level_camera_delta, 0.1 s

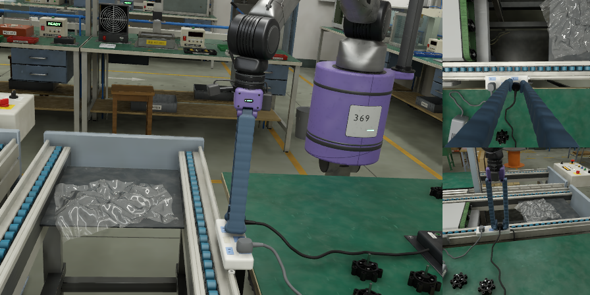R 77 517 1050, 0 100 0, 1 0 100, 28. Camera 613, 3 32 95, 100 -8 0

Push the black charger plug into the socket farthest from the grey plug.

R505486500500500500491
